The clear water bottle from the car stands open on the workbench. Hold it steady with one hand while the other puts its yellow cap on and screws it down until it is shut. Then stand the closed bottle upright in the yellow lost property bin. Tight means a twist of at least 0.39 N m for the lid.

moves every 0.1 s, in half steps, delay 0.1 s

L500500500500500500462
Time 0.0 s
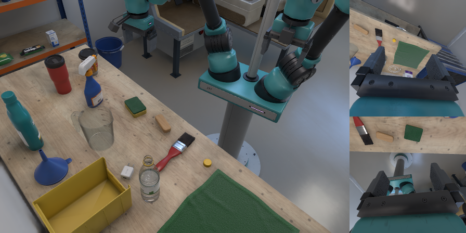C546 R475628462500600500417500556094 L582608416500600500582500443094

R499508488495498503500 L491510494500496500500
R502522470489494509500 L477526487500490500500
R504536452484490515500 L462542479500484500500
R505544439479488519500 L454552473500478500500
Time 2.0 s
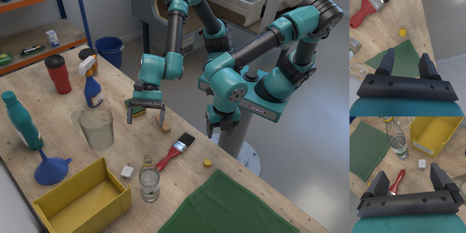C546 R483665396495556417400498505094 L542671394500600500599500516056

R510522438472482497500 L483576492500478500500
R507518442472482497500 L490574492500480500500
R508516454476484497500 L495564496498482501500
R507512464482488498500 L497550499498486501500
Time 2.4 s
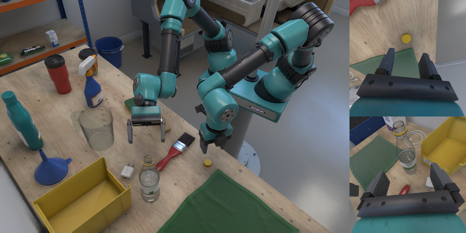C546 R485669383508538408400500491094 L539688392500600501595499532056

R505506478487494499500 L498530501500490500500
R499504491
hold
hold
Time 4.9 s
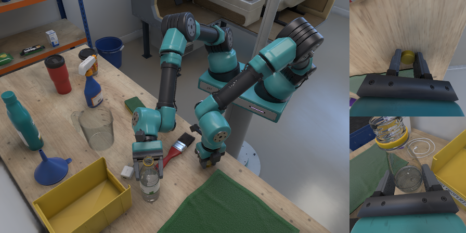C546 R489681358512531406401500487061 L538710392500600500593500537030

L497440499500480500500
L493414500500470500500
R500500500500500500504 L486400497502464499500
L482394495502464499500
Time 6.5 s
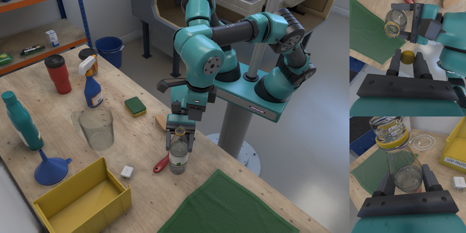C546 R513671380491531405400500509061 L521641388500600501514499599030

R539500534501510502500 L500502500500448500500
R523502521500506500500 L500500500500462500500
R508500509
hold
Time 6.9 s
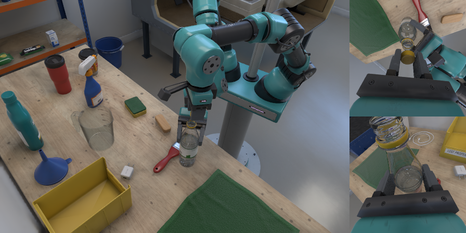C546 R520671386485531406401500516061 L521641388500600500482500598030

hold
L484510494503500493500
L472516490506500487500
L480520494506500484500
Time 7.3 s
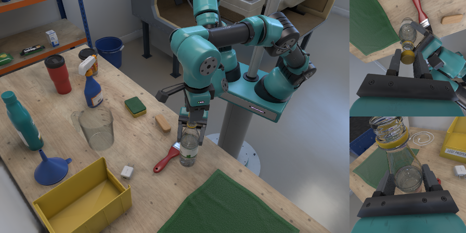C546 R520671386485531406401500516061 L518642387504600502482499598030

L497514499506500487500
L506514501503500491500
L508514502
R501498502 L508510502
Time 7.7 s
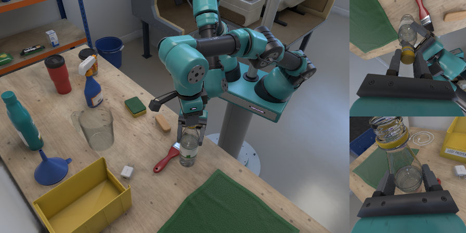C546 R520671386485531406401500516061 L518646387512599505482497598030

L507512503499500506500
L504508502494500516500
L503504501491500523500
L498502501494500516500
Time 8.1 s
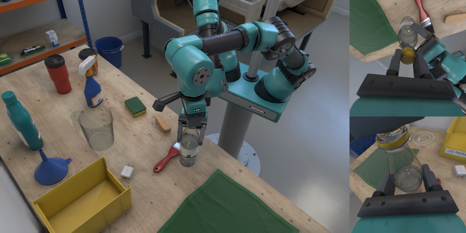C546 R520671386485531406401500516061 L519648388505600502482499598030

L497502499497500507500
hold
hold
hold
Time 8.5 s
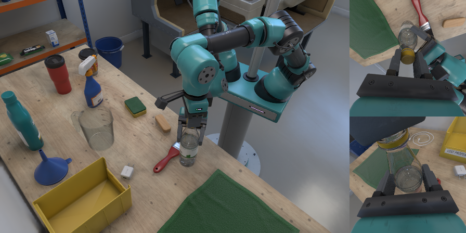C546 R520671386485531406401500516061 L519648388500600500483500598030

L500504500498504501500
L499506498498514501500
L499506498498540501500
L497504499498566501500
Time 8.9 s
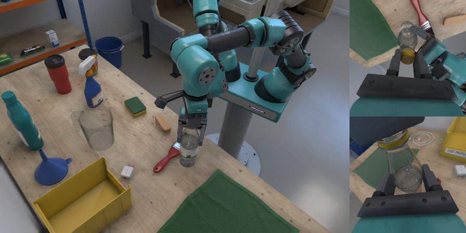C546 R520671386485531406401500516061 L519648387500600500491500600030

L498504501498588501500
L499504498498600501500
L499504498498606501500
L499504498498606501500
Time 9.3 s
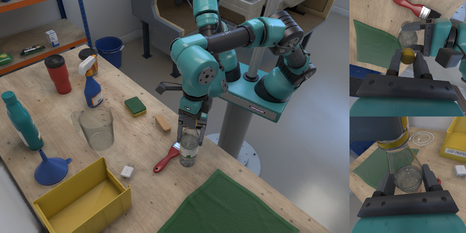C546 R520671386485531406401500516061 L519648387500600501555499584030

L498504501498608501500
L497504499498608501500
L499504498499606503500
L499504498499606503500
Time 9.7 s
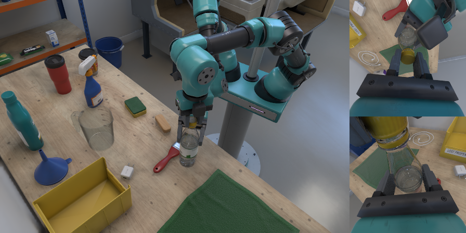C546 R520671386485531406401500516061 L519648388501600501598499519030

L500504500498606504500
L498504501497606502500
L497502499498606501500
L497502499500606500500
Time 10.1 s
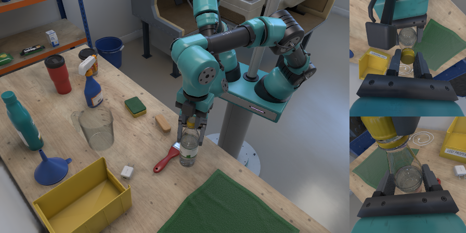C546 R520671386485531406401500516061 L519649388500600500582500443030

R500498500 L499504498499606503500
L500502500499606503500
L500502500498606501500
L498502501498606501500
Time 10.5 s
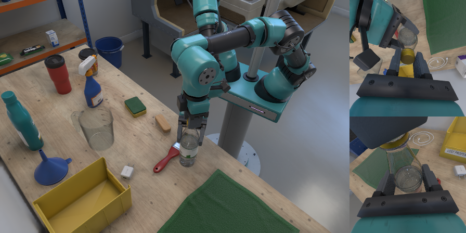C546 R520671386485531406401500516061 L519649387499600500517500401030

L498502501500606500500
L500502500500604500500
L500502500498598501500
L500502500498584501500
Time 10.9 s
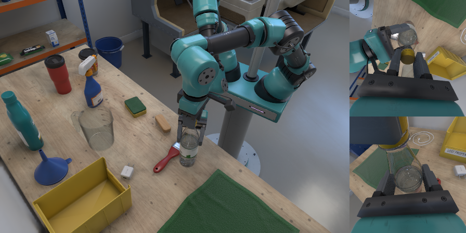C546 R520671386485531406401500516061 L519649388500600500442500419030

L499502498500568500500
L499502498500554500500
L500500500498542501500
L500500500498532501500
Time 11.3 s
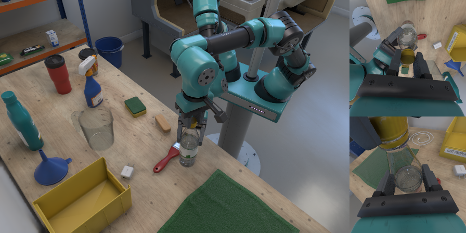C546 R520671386484531406401500517061 L519649387500600501411500454030

L500500500498524501500
hold
L500500500
L499500498500504500500
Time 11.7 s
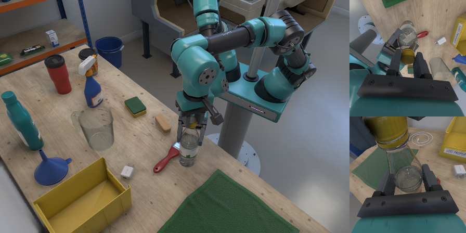C546 R520671386483531406402500517061 L519649388499600500406500466030

hold
L500500500498504501500
L500500500
R503498501499494498500
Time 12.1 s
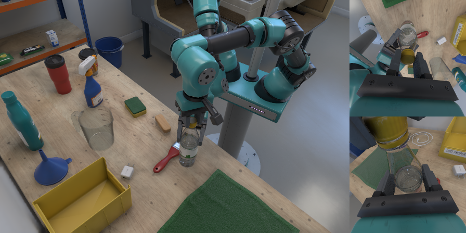C546 R520671386483531406402499517061 L519649388499600500406500466030

hold
hold
L500500500500504500521
hold
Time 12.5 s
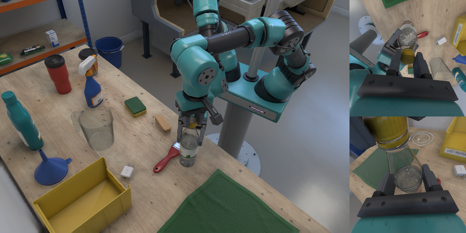C546 R520671386484531406401500516061 L519649388500600500406500466030

R500498500
hold
hold
R500498500500502500500
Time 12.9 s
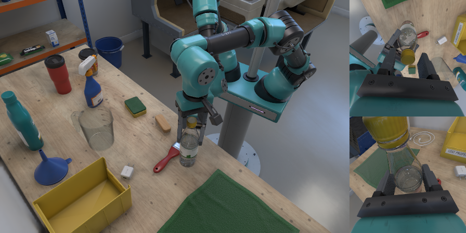C546 R520671386486531406401500515061 L519649388500600500405500467051

L500492500
L504466499
R493498500500502500500 L517446501
R472494494500510500500 L540446502
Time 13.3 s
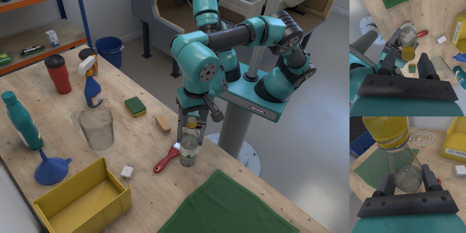C546 R520671386485531406401500516061 L519644387500600500405500468051

R445490489500520500500 L560458504
R416488489498530501500 L576472503
R397488489498536501500 L579482503
R393490487500538500500 L578488501
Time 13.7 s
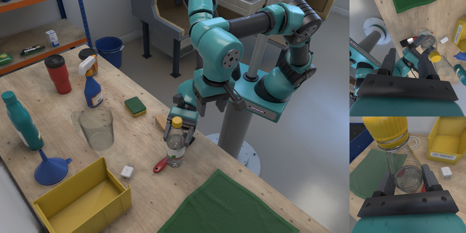C546 R505669384469531410405500533061 L533636388500600500405500467051

R395494483502536499500 L569492503
R404496477500534500500 L557494503
R416500471500530500500 L540496502
R438502471500524500500 L522498500
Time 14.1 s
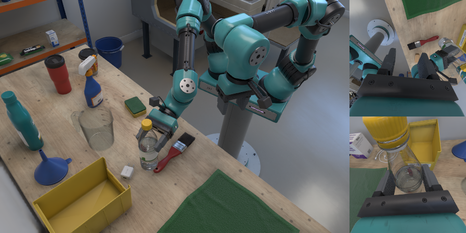C546 R483668379446531422417500557061 L547634388500600500405500468051

R457502475500518500500
R480500487500510500500
hold
hold
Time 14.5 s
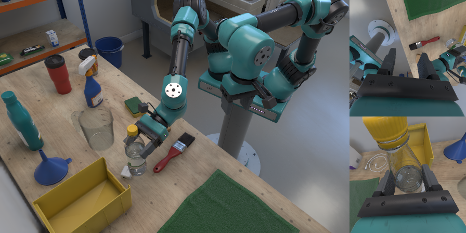C546 R475668375438532428424500566061 L549634388500600500405500468051

hold
R487472484
R471446467
R454438449
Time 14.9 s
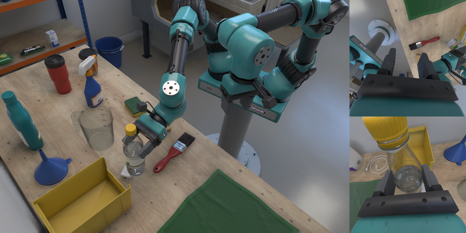C546 R473664373438532428425500566061 L549634388500600500405500467051

R443448439
R436464436498498501500
R436476436
R446494444
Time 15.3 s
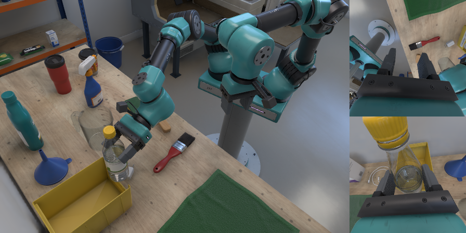C546 R461654360438531428424500565061 L549634388500600500405500467051

R457506457
R471516471
R482524483
R492538491
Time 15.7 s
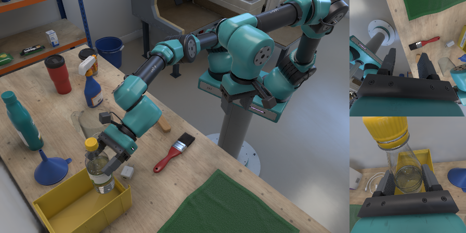C546 R453656352438531428424500565061 L549634388500600500405500468051

R496560493
R498574497
R498574501
R499564503
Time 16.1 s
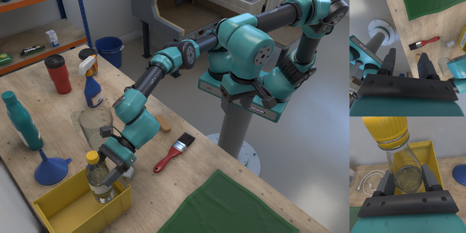C546 R452670350438531428424500565061 L549634388500600500405500467051

R501552502
R500534500
R500522500
R500510500
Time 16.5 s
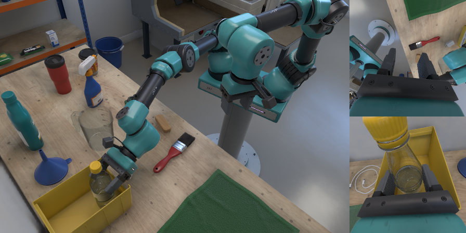C546 R452680350438531428424500565061 L549634388500600500405500467051

hold
hold
R500500500500500500500
hold
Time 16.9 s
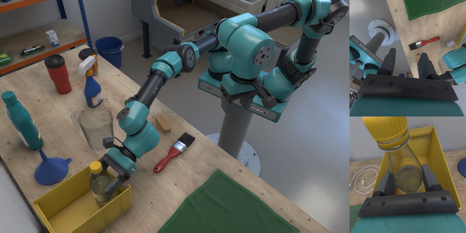C546 R452680350438530428424500565061 L549634388500600500405500468051

hold
hold
hold
hold
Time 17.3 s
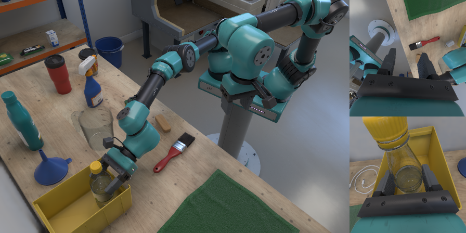C546 R452680350438530428424500565061 L549634388500600500405500467051

hold
hold
R500500500500500500517
hold
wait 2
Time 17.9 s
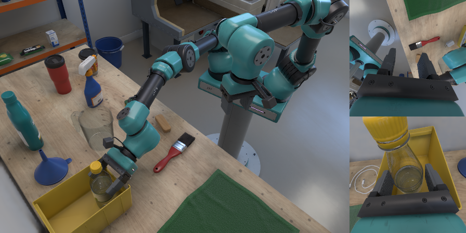C546 R452680350438530428424500565077 L549634388500600500405500468051

R501500502
R517498518502500499500
R535492539
R551476560
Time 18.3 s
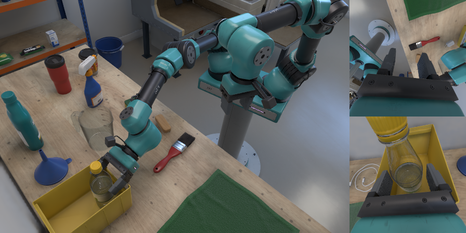C546 R454680353438531428424500565078 L549634388500600500405500468051

R561466570
R562456572
R555456565
R545458554
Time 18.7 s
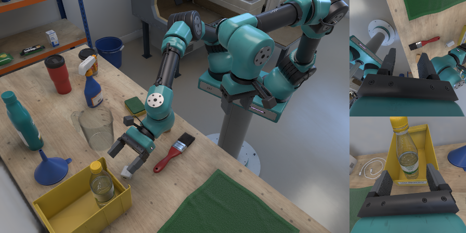C546 R467672368438531427424500565078 L549634388500600500405500468051

R535466542
R521478524
hold
R500502500
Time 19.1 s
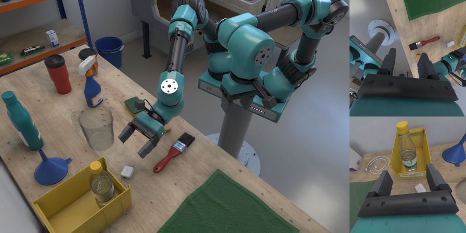C546 R473666375438531428424500565078 L549634388500600500405500467051

hold
hold
hold
hold
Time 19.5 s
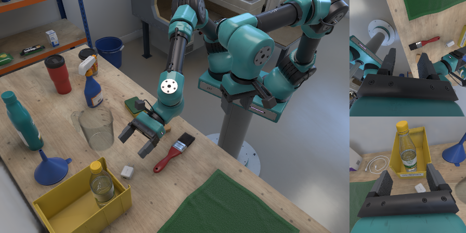C546 R473666375438531428424500565078 L549634388500600500405500468051

hold
hold
hold
hold
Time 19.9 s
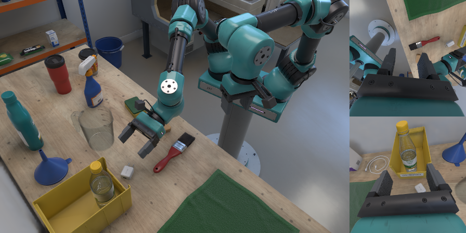C546 R473666375438531428424500565078 L549634388500600500405500468051

done
